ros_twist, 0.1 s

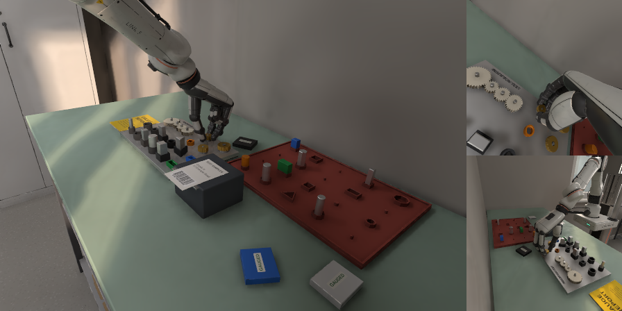R 738 363 37, -1 1 -100, 100 7 -1, 12, tips 21 50 176, 35 85 178, 8 82 178, -14 61 79, -31 59 72. Base. Camera 278 -319 394, 57 68 -46, 78 -63 3

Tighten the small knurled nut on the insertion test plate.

twist: {linear: {x: 0.003, y: 0.003, z: 0.004}, angular: {x: 0.00, y: -0.03, z: -0.33}}
gripper: {position: 0.000}
thumb: {thumb_x: 0.000, thumb_y: 0.000, thumb_z: 0.000}
index: {index_x: 0.000, index_y: 0.000, index_z: 0.000}
middle: {middle_x: 0.000, middle_y: 0.000, middle_z: 0.000}
ring: {ring_x: 0.000, ring_y: 0.000, ring_z: 0.000}
little: {little_x: 0.000, little_y: 0.000, little_z: 0.000}
cmd_vel: {linear: {x: 0.000, y: 0.000}, angular: {z: 0.00}}
